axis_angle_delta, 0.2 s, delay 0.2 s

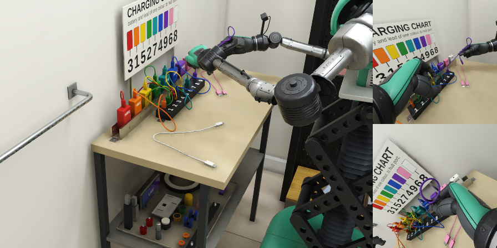R 542 -149 152, 45 88 -17, 88 -47 -10, 0, tips 17 40 125, 20 51 126, 6 45 63, -10 42 56, -22 41 51. L 501 102 175, 7 -60 -80, -77 48 -42, 14, tips 15 -26 124, 15 -68 125, 7 -43 74, -10 -40 66, -22 -39 59. Base. Camera 28 1398 744, 33 -80 -50, -92 -40 4

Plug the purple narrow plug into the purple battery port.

right position: -0.3 1.9 0.7; rotation: -0.05 -0.08 1.00 9.7; thumb: 0.0 1.6 -0.6; index: 0.0 -1.4 -0.6; middle: 0.0 0.0 0.1; ring: -0.1 0.0 0.0; little: 0.1 -0.1 0.1
left position: 0.0 0.0 0.0; gripper: 1.4; thumb: 0.0 0.0 0.0; index: 0.0 0.0 0.0; middle: 0.0 0.0 -0.1; ring: 0.0 0.0 0.0; little: 0.1 -0.1 0.0
base: 0.0 0.0 0.0
